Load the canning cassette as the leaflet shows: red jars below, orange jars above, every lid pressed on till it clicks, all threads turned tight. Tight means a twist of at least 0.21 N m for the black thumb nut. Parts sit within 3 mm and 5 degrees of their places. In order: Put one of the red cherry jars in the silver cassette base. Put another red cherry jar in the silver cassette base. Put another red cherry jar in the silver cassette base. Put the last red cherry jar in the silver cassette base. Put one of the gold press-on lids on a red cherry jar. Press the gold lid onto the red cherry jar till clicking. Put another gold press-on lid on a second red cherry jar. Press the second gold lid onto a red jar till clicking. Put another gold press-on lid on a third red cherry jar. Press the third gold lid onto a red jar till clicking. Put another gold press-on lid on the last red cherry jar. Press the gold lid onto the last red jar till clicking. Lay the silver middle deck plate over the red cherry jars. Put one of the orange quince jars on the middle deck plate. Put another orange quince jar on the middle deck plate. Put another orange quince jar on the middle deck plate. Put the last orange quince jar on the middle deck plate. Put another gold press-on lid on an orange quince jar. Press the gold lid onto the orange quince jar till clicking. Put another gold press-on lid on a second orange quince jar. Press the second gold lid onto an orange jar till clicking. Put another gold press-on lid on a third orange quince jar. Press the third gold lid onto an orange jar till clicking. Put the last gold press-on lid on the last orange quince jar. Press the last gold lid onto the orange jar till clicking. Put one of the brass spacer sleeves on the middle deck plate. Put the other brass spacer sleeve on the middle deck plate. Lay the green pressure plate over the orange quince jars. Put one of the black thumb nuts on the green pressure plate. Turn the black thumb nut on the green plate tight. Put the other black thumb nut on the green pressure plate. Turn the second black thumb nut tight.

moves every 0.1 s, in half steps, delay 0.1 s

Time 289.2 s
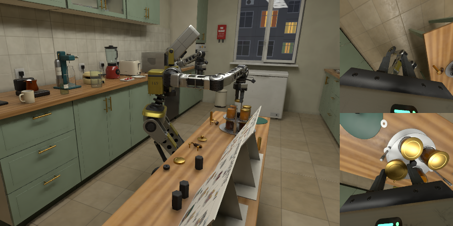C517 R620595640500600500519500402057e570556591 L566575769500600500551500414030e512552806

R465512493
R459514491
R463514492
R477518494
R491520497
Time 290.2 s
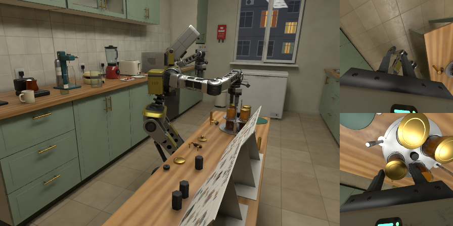C517 R611602638500600500519500402067e566561584 L566575769500600500551500414030e512552806

hold
hold
R500484500
R500470500
R502474501
hold
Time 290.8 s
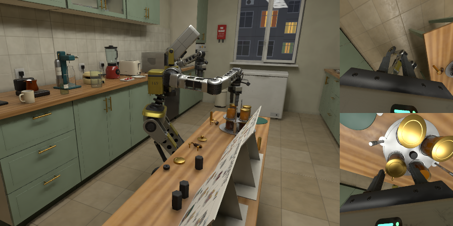C517 R612598638500600500519500402067e566559584 L566575769500600500551500414030e512552806

hold
hold
R497500501500500500464
hold
R500502500
hold
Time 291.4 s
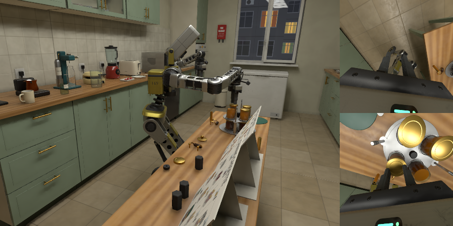C517 R611598638500600500519500402031e566559584 L566575769500600500551500414030e512552806

R500506500
R500512500e499498497
R500514500
hold
hold
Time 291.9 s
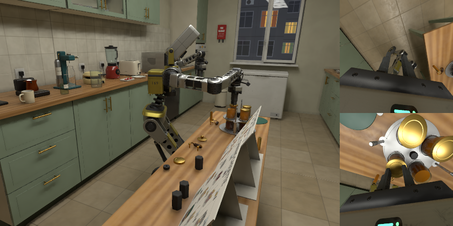C517 R611600638500600500519500402031e566559584 L566575769500600500551500414030e512551806

hold
R500518500
R500528500
R501528498
R501528498
hold
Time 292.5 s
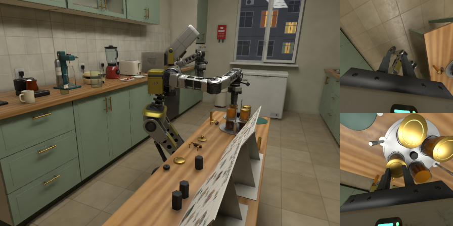C517 R611600638501600500519500402031e566559584 L565575769500600500551500414030e512551806

hold
R500516500
R500504500
R500494500
R501482498
R496462494e499474496
R489448484500500500540e491456482 Le498500499
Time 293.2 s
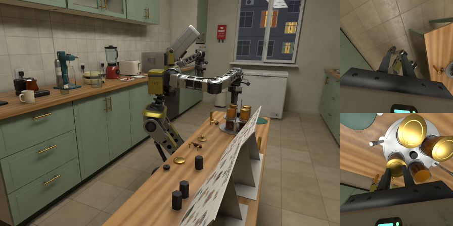C517 R611598638500600500519500402031e566557584 L566575769500600500551500414030e512551806

R469448458e474458458
R452458434e454462434
R441478417e438478421
R436494412e428494419
R435504409
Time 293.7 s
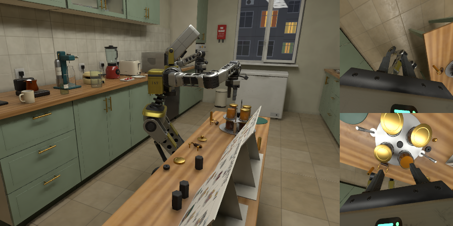C517 R600587623501600500519500402071e553549567 L566575769500600500551500414030e512551806

R434504411
R433506410
R433506410
R435506409
R436508412
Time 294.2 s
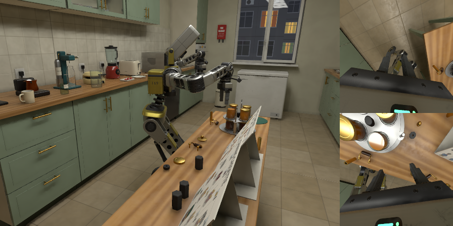C517 R583589599501600500519500402071e528552551 L566575769500600500551500414030e512551806

R436512412
R436512412
R436514412
R436518412
R436520412
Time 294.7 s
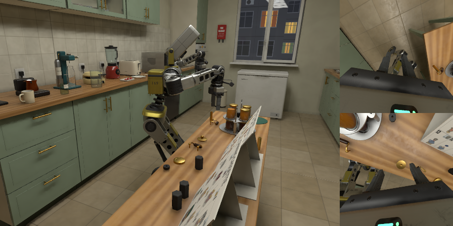C517 R565592576500600500519500402071e499553546 L566575769500600500551500414030e512551806

R434520411
R436522414
R438524414e418500519
R438526414e427502522
R438528414e433500524
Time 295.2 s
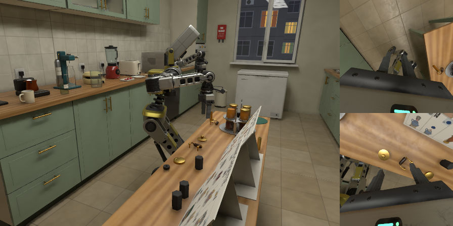C517 R548598552500600500519500402071e475552551 L566575769500600500551500414030e512551806

R438530414e444496524
R438532414e455498521
R438532414e462500519
R438532414e474498515
R440534415e482498511
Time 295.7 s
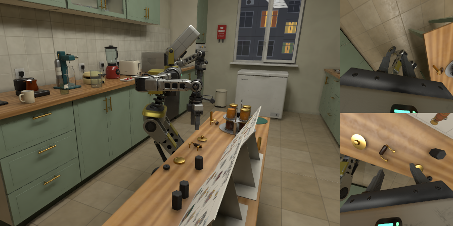C517 R531606530500600500519500402071e464552556 L566575769500600500551500414030e512551806

R439534417e490504505
R440538419
R445542425
R461544445
R479540468
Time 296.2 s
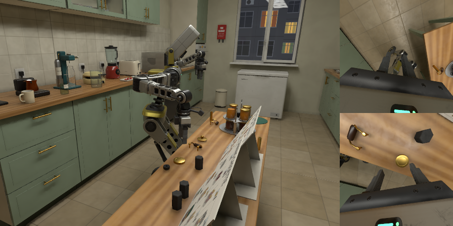C517 R515617509500600500519501402071e463553556 L566575769500600500551500414030e512551806

R494526487
R499508496
hold
hold
hold
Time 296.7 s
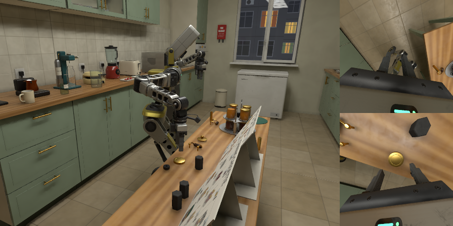C517 R514621506500600500519500402071e464553556 L566575769500600500551500414030e512551806

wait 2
R502524501
R502550501
R504570501
R504576501e517518493
R502564501
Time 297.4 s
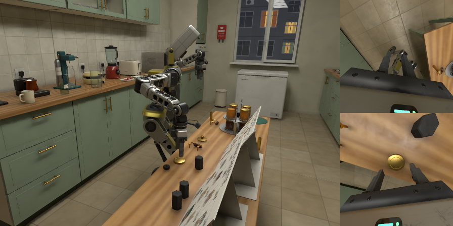C517 R514632506500600500519500402071e467556554 L566575769500600500551500414030e512551806

R500544500
R500522500
hold
hold
R500500500500500500460
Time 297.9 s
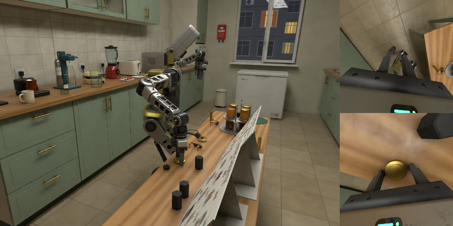C517 R515640506500600500519500402071e468557553 L566575769500600500551500414030e512551806

R498500499500500500460
R500500500500500500460
R500500500500500500490
R500500500500500500490
R500500500500500500490
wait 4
R500474500
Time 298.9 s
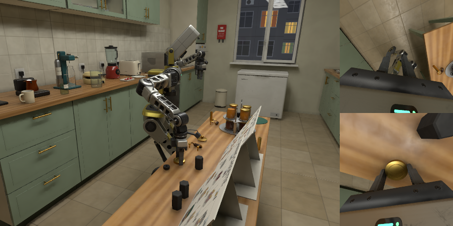C517 R515640506500600500519500402057e468557553 L566575769500600500551500414030e512551806

R500446500
R504418506
R512404514
R525404532e484488510
R539414547e492492506
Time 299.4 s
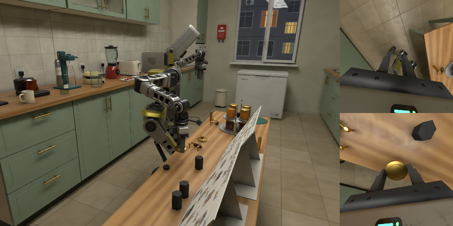C517 R517620509500600500519500402057e463553556 L566575769500600500551500414030e512551806

R553432562e503494499
R562448573e510496495
R567458579
R568464581
R568466581
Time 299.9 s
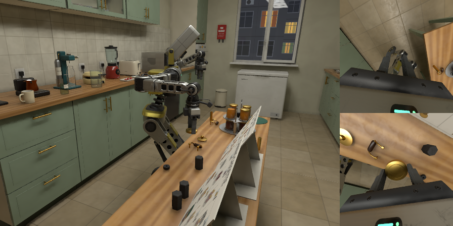C517 R533605528500600499519499402057e466552554 L566575769500600500551500414030e512552806

R568466581
R568466581
R568468581
R568472581
R570474582
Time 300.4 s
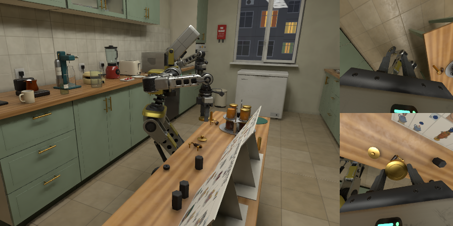C517 R552596550500600500519500402057e480552549 L566575769500600500551500414030e512552806

R569476584
R569478584
R569480584
R572482583
R572484583e604498509 Le498500499
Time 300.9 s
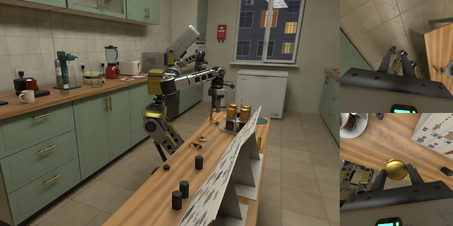C517 R571591572500600500519500402057e506554546 L566575769500600500551500414030e512552806

R571486584
R571490584
R571494584
R571494584
R571494584
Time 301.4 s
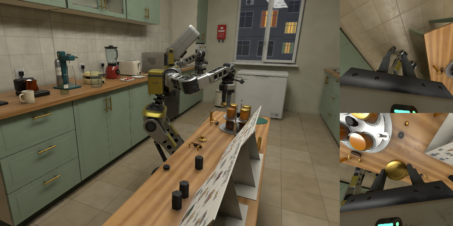C517 R590588594499600500519500402057e534553554 L566575769500600500551500414030e512551806

R571496584e588492554
R571500584e583490561
R568508581e577496565
R564520576e565502564
R546534553e541510543
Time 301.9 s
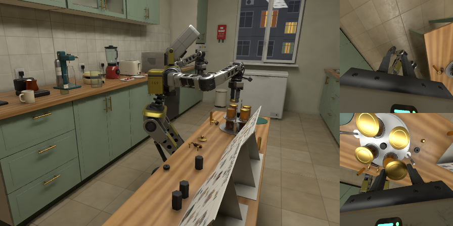C517 R608589616499600500519500402057e556551570 L566575769500600500551500414030e512551806

R524540529e517514520
R508528509
hold
hold
hold
hold
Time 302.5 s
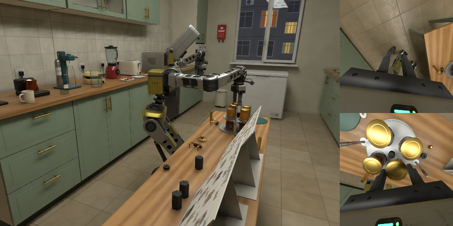C517 R611595620500600500519500402057e558553573 L566575769500600500551500414030e512552806

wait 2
R484506497
R466510493
R459512491
R463514492
R476518496
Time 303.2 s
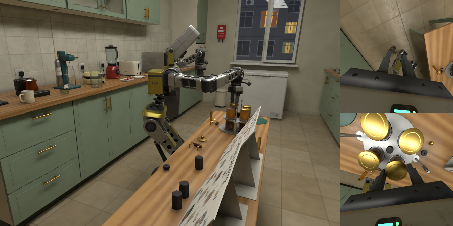C517 R605597619500600500519500402057e554555568 L566575769500600500551500414030e512551806

R492520499
R500522500
R500520500500500500510
R500512500500500500509
R500504500
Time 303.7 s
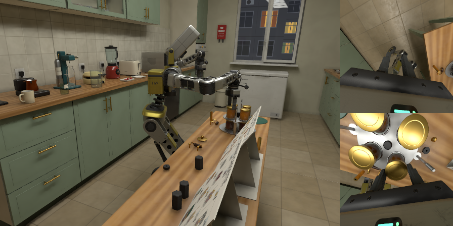C517 R603602618500600500519500402066e553557567 L566575769500600500551500414030e512552806

hold
hold
hold
R500484500
R500470500
R500476500
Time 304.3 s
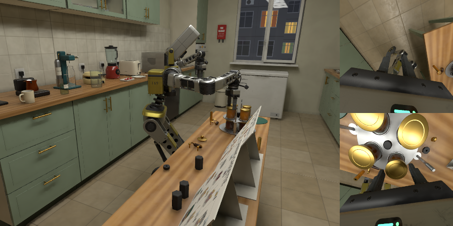C517 R603599618500600500519500402066e553556567 L566575769500600500551500414030e512551806

R500492500
hold
R500500500500500500464
hold
hold
hold
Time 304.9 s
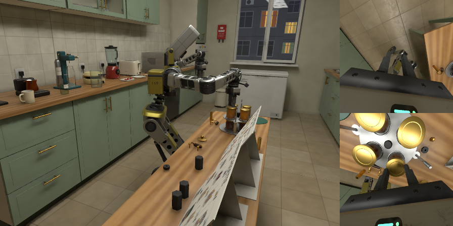C517 R603598618500600500519500402030e553556567 L566575769500600500551500414030e512552806

R500502500
R500508500
R500516500
R500514500
hold
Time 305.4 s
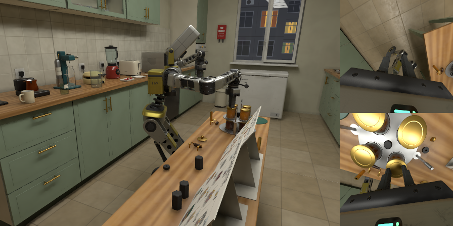C517 R603600618500600500519500402030e553557567 L566575769500600500551500414030e512551806

hold
R500518500
R500528500
R500528500
R500528500
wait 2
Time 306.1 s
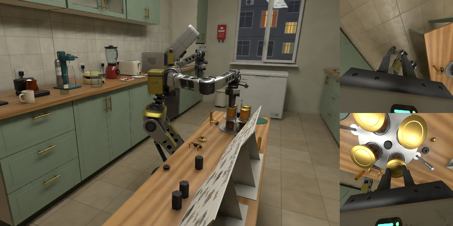C517 R603600618501600500519500402030e553557567 L565575769500600500551500414030e512551806

R500516500
R500504500
R500494500
R499482502
R498464508
R492458516500500500503e508478507
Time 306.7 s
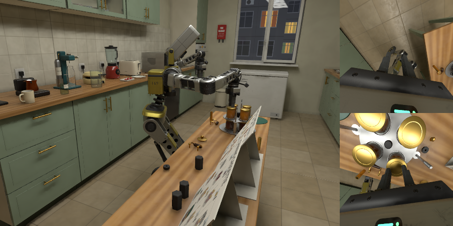C517 R602596619500600500519500402030e554555568 L566575769500600500551500414030e512552806

R479474546e515482518
R466500573e522494524
R461526586
R462540584
R460548584
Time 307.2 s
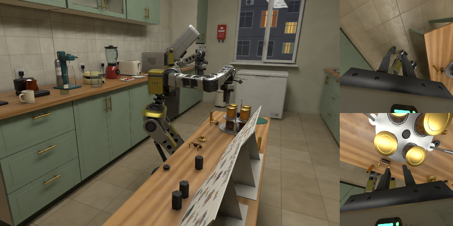C517 R594598637500600500519500402033e560555575 L566575769500600500551500414030e512551806

R460548584
R462548584
R462550582
R462550582
R464546579
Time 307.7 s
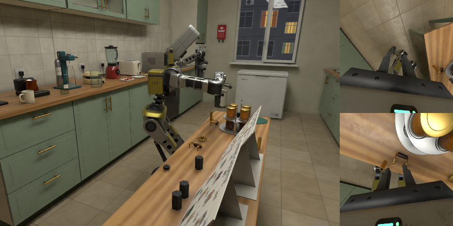C517 R584611659500600500519500402033e568562589 L566575769500600500551500414030e512551806

R471536562
R479524544e512510535
R489514522e506500519
R498504508
hold
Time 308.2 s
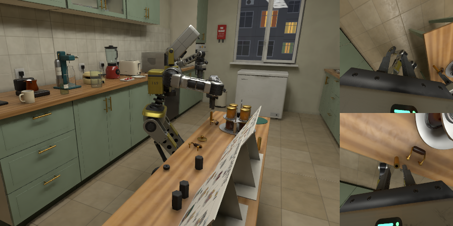C517 R579617669500600500519500402033e571565598 L566575769500600500551500414030e512552806

hold
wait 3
R499516497
R499534497
R499546497
R501546498
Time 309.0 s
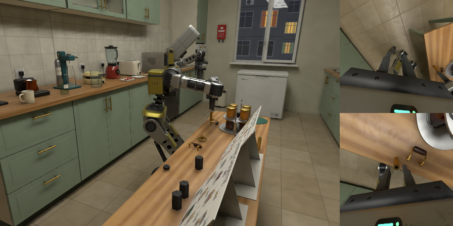C517 R579621669500600500519500402033e571568597 L566575769500600500551500414030e512552806

R501540498
R500530500
R500516500
hold
R499500502
